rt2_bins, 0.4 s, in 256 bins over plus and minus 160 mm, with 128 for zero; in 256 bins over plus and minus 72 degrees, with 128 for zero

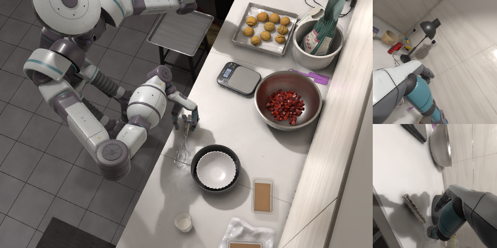R 618 -113 74, 18 -67 -72, 97 24 3, 29, tips 21 22 153, 22 89 154, 8 54 92. L 685 408 458, 88 -47 -11, -45 -88 17, 119, tips 21 13 152, 30 -130 154, 6 -130 154. Camera 1029 -695 1581, -25 36 -90, 91 40 -9

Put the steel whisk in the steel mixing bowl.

0 126 129 108 122 129 127 199 127 125 129 126 137 130 128 128 130 128 128 128 128 128 128 0 128 128 128 128 128 128 128 128 128
